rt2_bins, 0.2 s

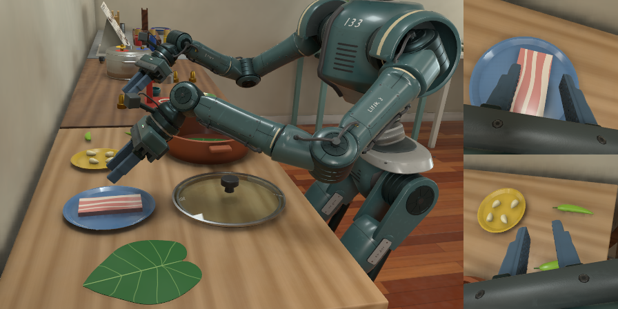R 628 -227 144, 72 34 -61, 42 -91 -1, 29. L 677 183 85, 72 3 -69, 3 -100 -1, 49. Base. Camera 662 1028 466, -24 -89 -38, -97 24 5

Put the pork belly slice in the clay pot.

0 128 128 128 128 128 128 188 107 133 126 128 128 119 81 128 128 128
